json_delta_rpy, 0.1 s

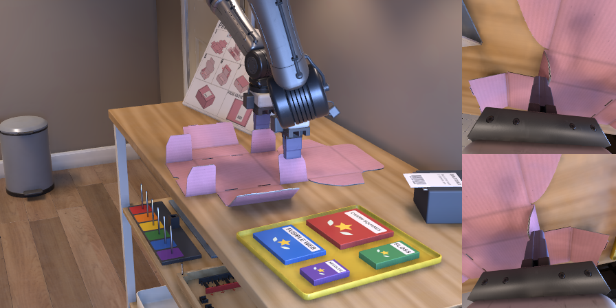R 300 83 76, -1 -8 -100, -8 -99 8, 0. L 316 301 76, 1 8 -100, -7 -99 -8, 0. Base. Camera -397 -1339 645, 34 88 -34, 93 -36 -1

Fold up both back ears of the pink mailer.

{"right": {"position": {"x": 0.4, "y": 8.5, "z": -7.6}, "rotation": {"roll": 1.4, "pitch": -0.3, "yaw": 0.0}}, "left": {"position": {"x": -0.6, "y": -8.7, "z": -7.0}, "rotation": {"roll": -0.9, "pitch": -0.3, "yaw": -0.1}, "grip": 0.01}}
